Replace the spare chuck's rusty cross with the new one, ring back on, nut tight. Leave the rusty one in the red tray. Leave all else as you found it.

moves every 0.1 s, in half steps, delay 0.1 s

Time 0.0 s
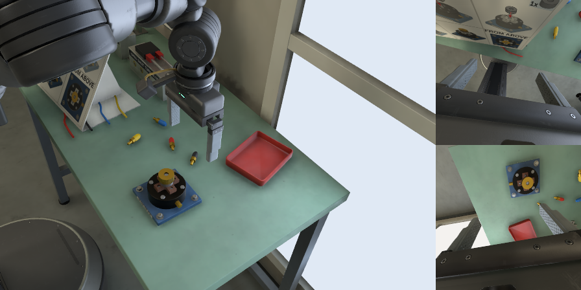C544 R496630387500600500437500578110e463546336 L411625464500600500563500422110e378534515

hold
R500494500 L500496500
R500482500e500482500 L500482500e500482500
R500466500e500466500 L500466500e500464500
R498452499e500454500 L498450499e498452499
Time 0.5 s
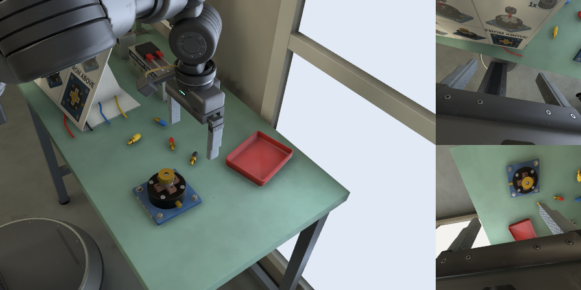C544 R496628387500600500437500578110e463545336 L411622464500600500563500422110e378533515

R498446499e498450501 L498446501e496450501
R500446500e498450501 L499448502e496452501
R499454502e500454500 L500454500e500456500
R499456502e500456500 L500454500e500456500
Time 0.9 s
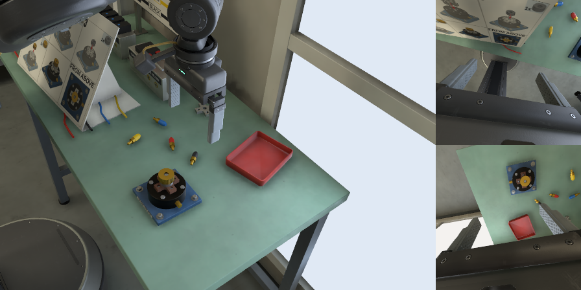C544 R496617387500600500437500578110e463535336 L411612464500600500563500422110e377523515

R500456500e500456500 L500456500e500456500
R500460500e502458499 L500460500e502458501
R498470499e504466499 L498472499e508466500
Le506484500
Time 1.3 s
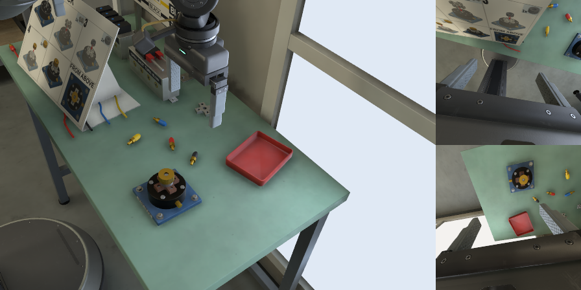C544 R496609387500600500437500578110e463526336 L411603464500600500563500422110e377514515

hold
hold
hold
hold
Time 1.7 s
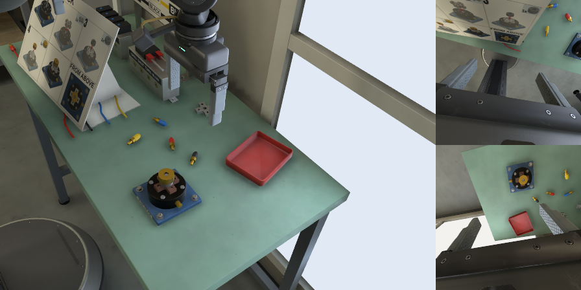C544 R496608387500600500437500578110e463524336 L411603464500600500563500422110e378512515

hold
hold
R501500496500502500500
R501502490500504500500
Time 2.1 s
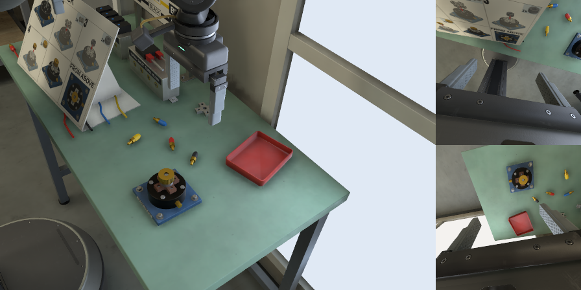C544 R496608387500600500437500578110e463524336 L411603464500600500563500422110e378512515

R501502484502506499500
R500502477502508499500e488506478
R498504470502512499500e485506475
R498506466502514501500e486510471
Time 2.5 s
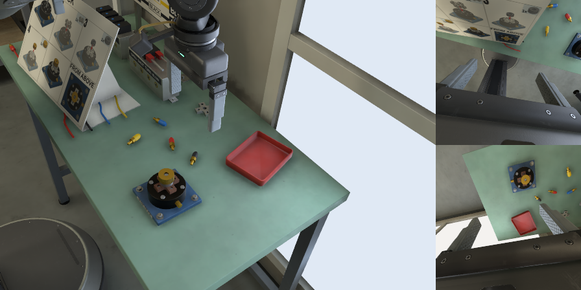C544 R496609383501600501441500581110e462525333 L411603464500600500563500422110e378512515

R496510463504516501500e484518462
R497514462506516502500e481522459
R494520458506518502500e480526454
R490524457506518502500e480532454
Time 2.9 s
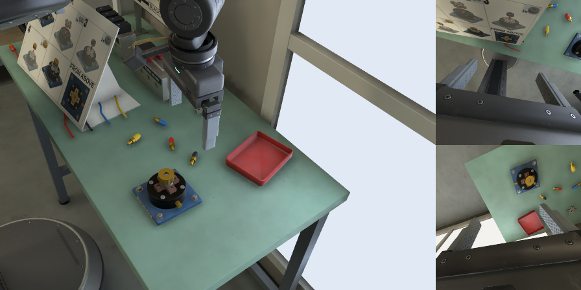C544 R496611375500600505450496587110e458529325 L411603464500600500563500422110e378512515

R487530461508520502500e481538453
R483534466507520504500
R481540472509518505500
R479546479508516507500
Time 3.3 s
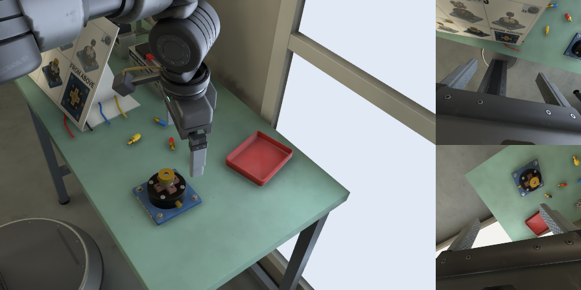C544 R493618368499599510463490592110e454536316 L411603464500600500563500422110e378512515

R478550489510514509500e492560464
R476552497510514509500e496564470
R473554507510512509500e501570475
R472554517509508511500e509572484
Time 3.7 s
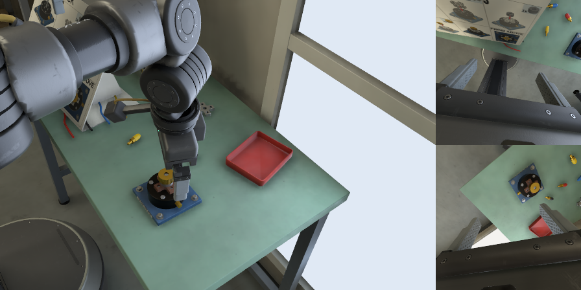C544 R488628366495598518474481595110e452549308 L411603464500600500563500422110e378512515

R471554527509504511500e513570491
R473552536507502511500e520570497
R473550542506500508500e524568505
R475544549506498508500e529560515
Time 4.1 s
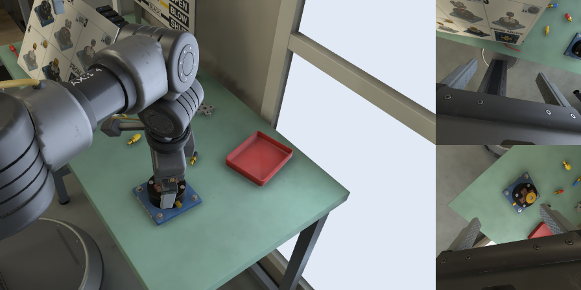C544 R482639371488596524478474594110e455563306 L411603464500600500563500422110e378512515

R476538551504494507500e535552523
R478532552502492507500e540544528
R480526553501490504500
R483522551499490502500
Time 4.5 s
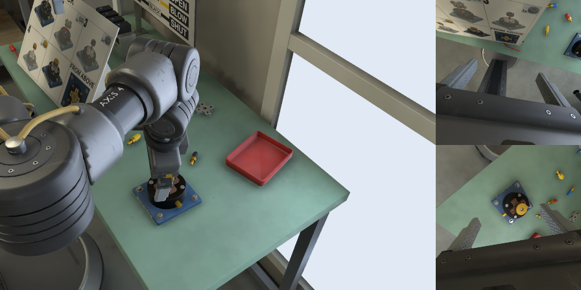C544 R478647382482595526476470592110e461574310 L411603464500600500563500422110e378512515

R486516548496488499500e540520541 Le501500498
R489512545495488496500e542508542
R494504542493486494500e541496545
R496502534492486493500e541492545
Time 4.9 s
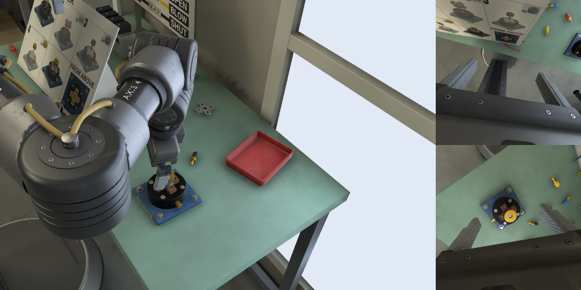C544 R475650391481596522468473591110e469579317 L411603464500600500563500422110e378512515

R501500525492488493500e532488541
R504496522490490491500e529480542
R506492514490492491500e524474540
R510490509490492491500e521470535 L500500500
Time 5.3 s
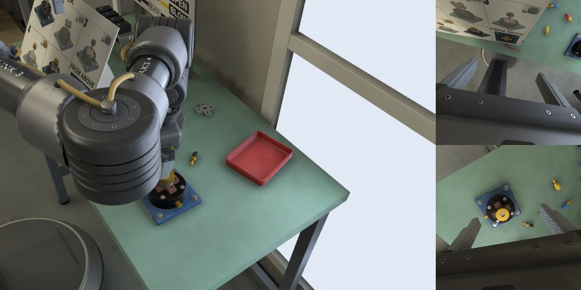C544 R476650397485598515460481589110e477576327 L411603464500600500563500422110e378512515

R511488505491492489500e516470530
R513488504489494488500e518472530
R513488500491496489500e512472524
R513488500492496491500e510472524
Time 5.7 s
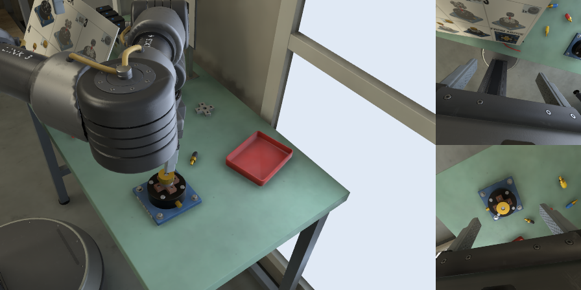C544 R479648398492599507454490588110e481571333 L411603464500600500563500422110e378512515

R511490497492496491500e508472517
R511488497492496491500e507474519
R509490497494498492500e503478509
R507492498
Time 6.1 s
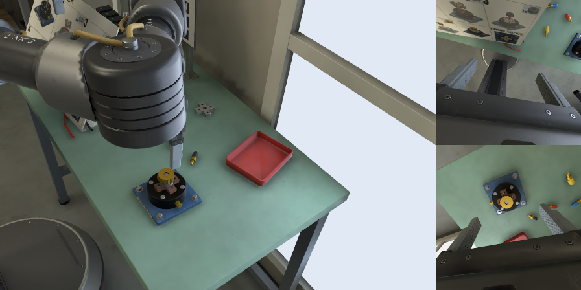C544 R481646397498600502451498587110e482565337 L411603464500600500563500422110e378512515

R505496497497500497500
hold
hold
R500498500
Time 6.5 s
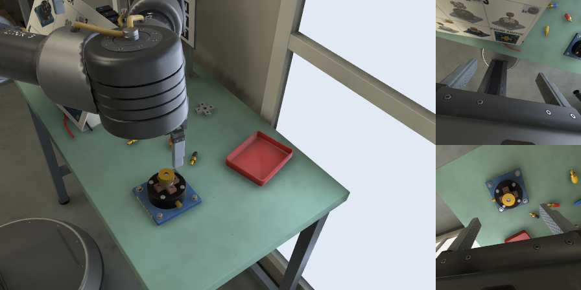C544 R482645397500600500451500587110e483563338 L411603464500600500563500422110e378512515

hold
hold
R500524500500500500460e503502505
R500552500500500500460e506512508
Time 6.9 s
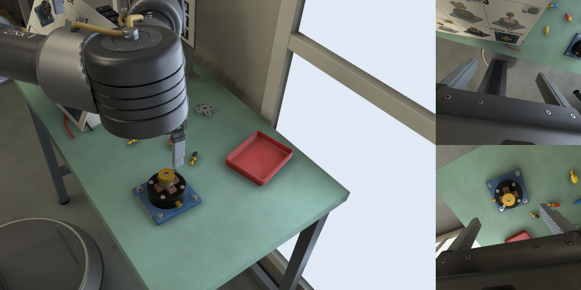C544 R482645397500600500451500587110e483563338 L411603464500600500563500422110e378512515

R499572502500500500460e511524514
R499576502502500501460e509534513
R498570501502500499462e508530509
R498560499
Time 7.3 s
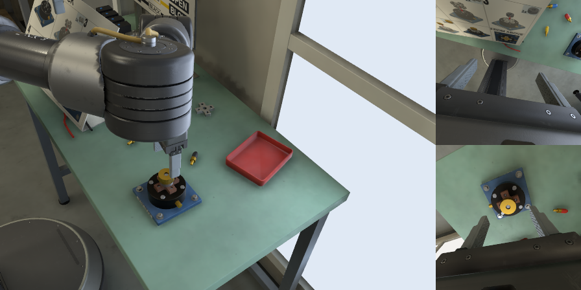C544 R482659397499600500451500587068e485567341 L411603464500600500563500422110e378512515

R498546499
R500536500500500500500
R500524500
R500516500
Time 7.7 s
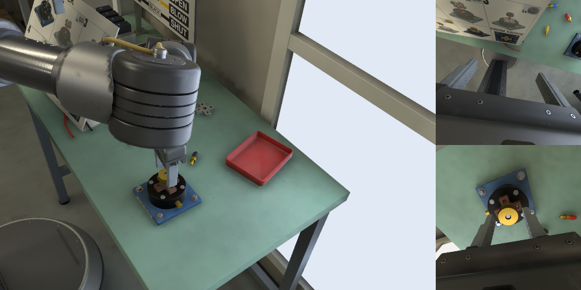C544 R482669397500600500451500587052e486572343 L411603464500600500563500422110e378512515

hold
R500502500
hold
R499500502500500500473
hold
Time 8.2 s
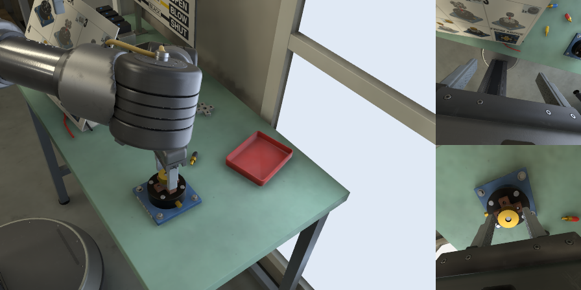C544 R482670397500600500451500587052e486573343 L411603464500600500563500422110e378512515

hold
hold
R498500499
hold
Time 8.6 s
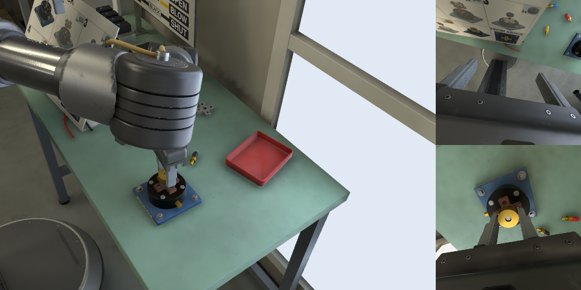C544 R482670397500600500451500587035e486573343 L411603464500600500563500422110e378512515

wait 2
R498500499500456500500
R498498499500410500500
R498498499500388500500e500496500
R498498499500388500500
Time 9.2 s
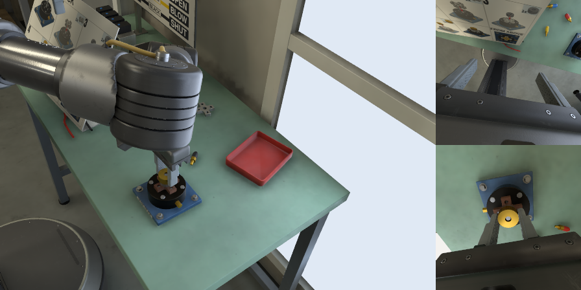C544 R482670397500600500428500569035e486573343 L411603464500600500563500422110e378512515

R498498499500388500500
R498498499500388500500e500496500
R498498499500386500500
R500498500500386500500
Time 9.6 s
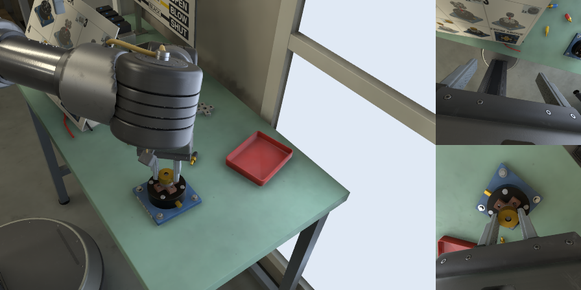C544 R482670397500600500400500497035e486573343 L411603464500600500563500422110e378512515

R500498500500388500500
R500498500500386500500
R500498500500386500500
R500498500500386500500
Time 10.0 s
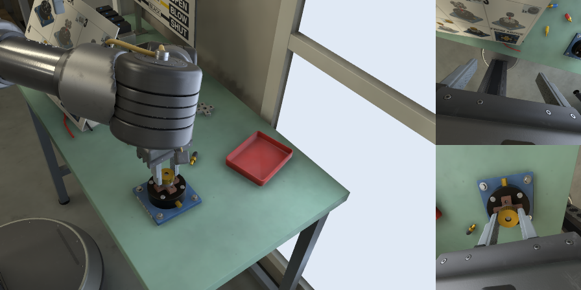C544 R482670397500600500432500426035e486573343 L411603464500600500563500422110e378512515

R500498500500386500500
R500498500500388500500
R500498500500386500500
R500498500500386500500e501494504
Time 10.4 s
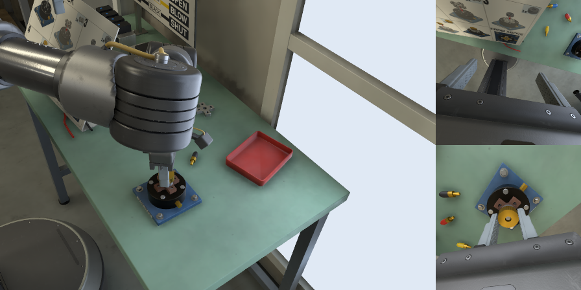C544 R482670397500600500506500400035e486574343 L411603464500600500563500422110e378512515

R502498501500386500500
R501498502500386500500
R501498502500386500500
R499498502500388500500e501498504
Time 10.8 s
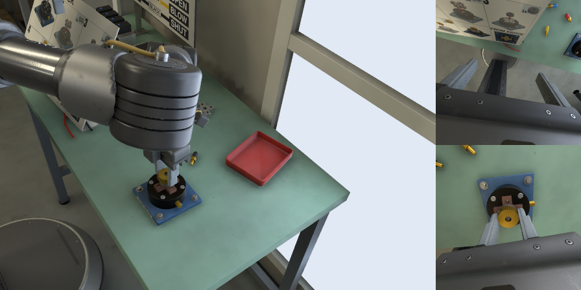C544 R482670396500600500576500435035e486573343 L411603464500600500563500422110e378512515

R499498502500386500500
R499498502500388500500e501492498
R499498502500388500500
R499498502500386500500
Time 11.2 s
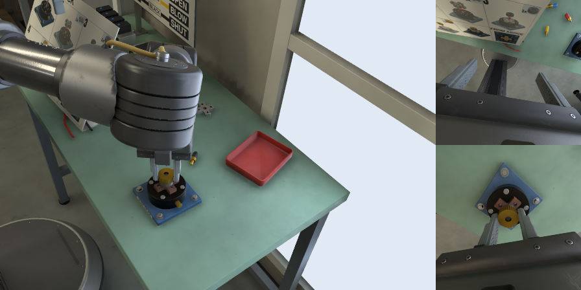C544 R482670396500600500600500508035e486573343 L411603464500600500563500422110e378512515

R499498502500386500500
R499498502500384500500e500496500
R498498501500386500500
R498498501500396500510
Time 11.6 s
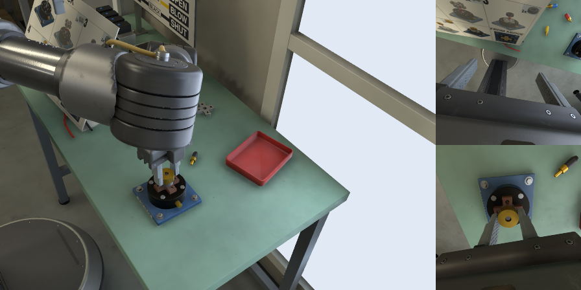C544 R482670396501600500563500578035e486573343 L411603464500600500563500422110e378512515

R498498501500432500509
hold
hold
R500500500499508502500
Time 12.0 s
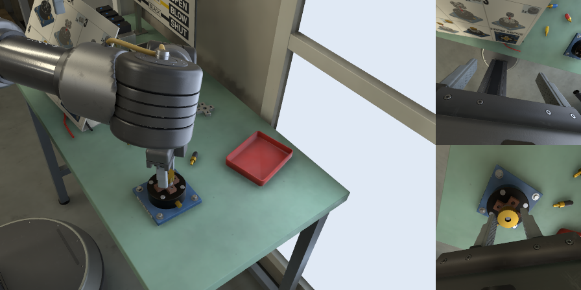C544 R482670397501600500517500599044e486572343 L411603464500600500563500422110e378512515

R500502500499546502500e501494502
R500500500500586500500
R500498500500608500500
R498500499500614500500
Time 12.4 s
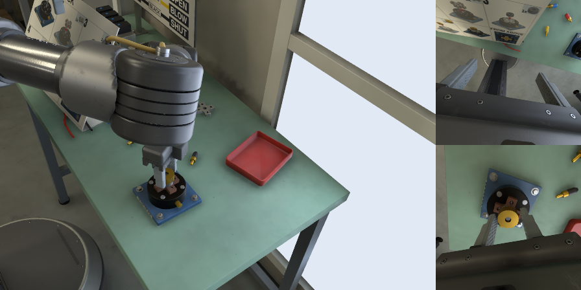C544 R482670397500600500546500589044e486572344 L411603464500600500563500422110e378512515

R500500500500614500500e500498500
R500500500500616500500
R500500500500614500500
R498500499500612500500
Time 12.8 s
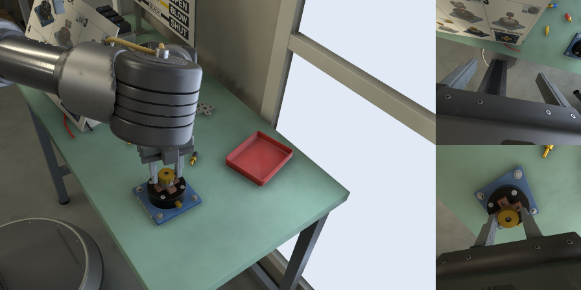C544 R482670397500600500596500528044e486572343 L411603464500600500563500422110e378512515

R500498500500616500500
R500500500500616500500e500500506
R500500500498616499500
R499500502498614499500
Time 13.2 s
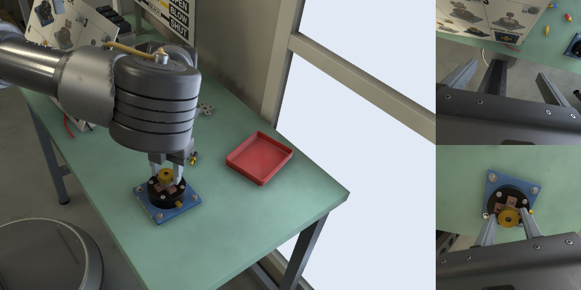C544 R482670397500600500587500450044e486573343 L411603464500600500563500422110e378512515

R499500502500614500500
R498500499500614500500e499496496
R499498498500614500500
R500498500500614500500
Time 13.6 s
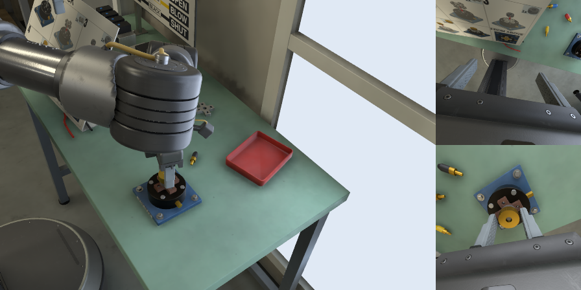C544 R482670397500600500523500403044e486573343 L411603464500600500563500422110e378512515

R499500502500612500500
R499500502500612500500
R500500500500614500500e499496502
R499500498500616500500
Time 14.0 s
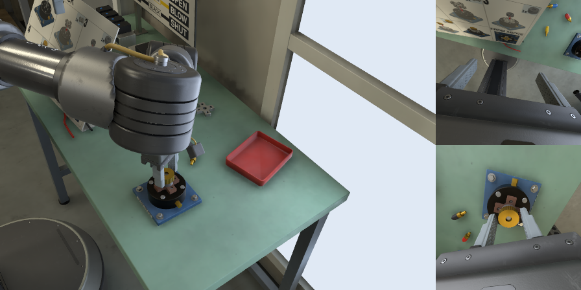C544 R482670397500600500447500415044e486574342 L411603464500600500563500422110e378512515

R500500500500614500500
R499500502500616500500
R500500500500614500500
R500500500499616502500e499500502
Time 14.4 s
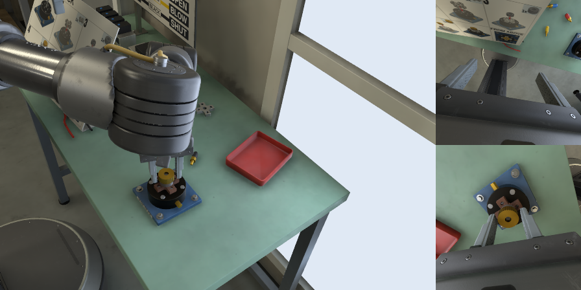C544 R482670397500600501402500480044e486574342 L411603464500600500563500422110e378512515

R500500500499612502500
R499498502500606500500
R498498499500570500500
R498500499500528500500
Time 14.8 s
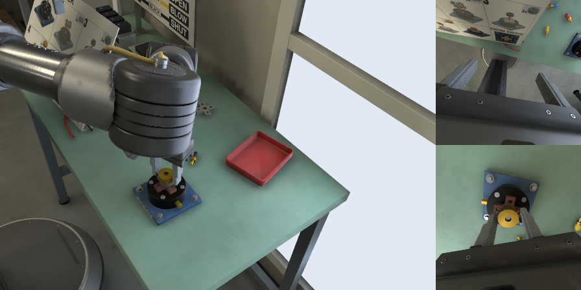C544 R482670397500600500417500556044e486575342 L411603464500600500563500422110e378512515

R500500500
R500500500500500500481
hold
hold
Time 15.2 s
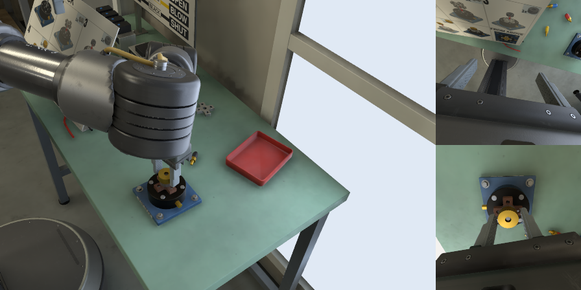C544 R482670397500600500425500566044e486575342 L411603464500600500563500422110e378512515

hold
hold
hold
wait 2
R499498502500456500500e501496502
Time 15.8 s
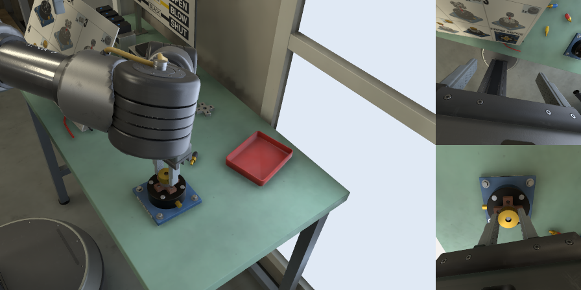C544 R482670397500600500425500566035e486575342 L411603464500600500563500422110e378512515

R499498502500410500500
R499498502500386500500e501496502
R499498502500384500500
R499498502500384500500e501494502
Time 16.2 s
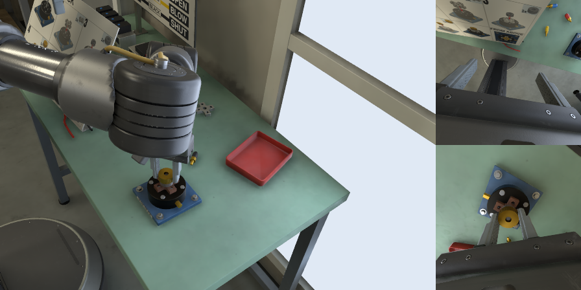C544 R482670397500600500401500512035e486575342 L411603464500600500563500422110e378512515

R499498502500386500500
R499498502500386500500
R499498502500386500500e501494502
R499498502500384500500
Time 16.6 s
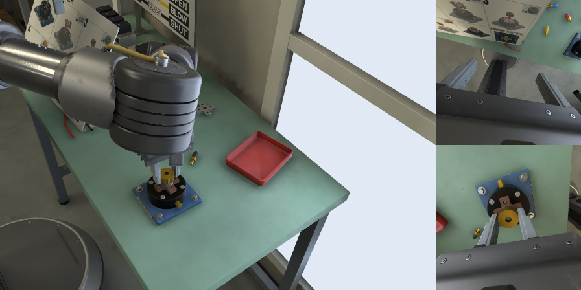C544 R482670397500600500422500437035e486574343 L411603464500600500563500422110e378512515

R499498502500386500500
R499498502500386500500
R499498502500384500500e501498498
R499498502500386500500
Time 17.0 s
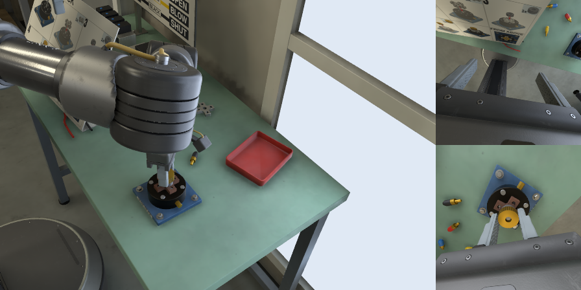C544 R482670397500600500493500400035e486574343 L411603464500600500563500422110e378512515

R499498502500386500500e501492502
R499498502500386500500
R499498502500384500500
R499498502500386500500
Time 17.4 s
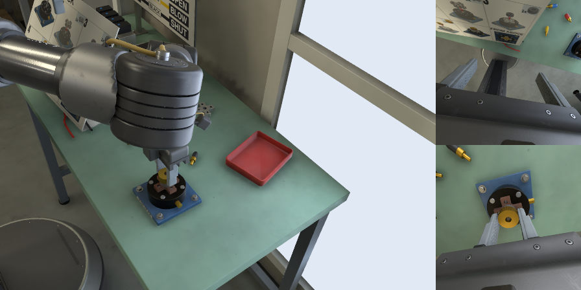C544 R482670397500600500567500426035e486573344 L411603464500600500563500422110e378512515

R499498502500386500500e500498500
R499498502500386500500
R499498502500384500500e500494500
R499498502500384500500
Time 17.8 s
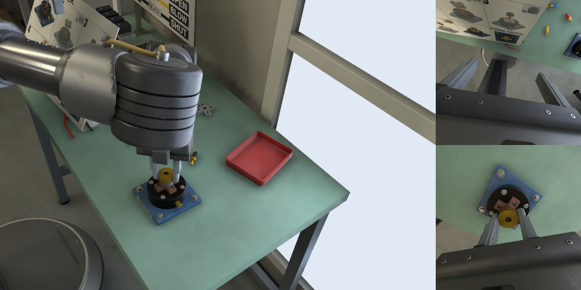C544 R482670397500600500600500497035e486573343 L411603464500600500563500422110e378512515

R499498502500386500500
R499498502500386500500e500496500
R499498502500386500500
R499498502500386500500
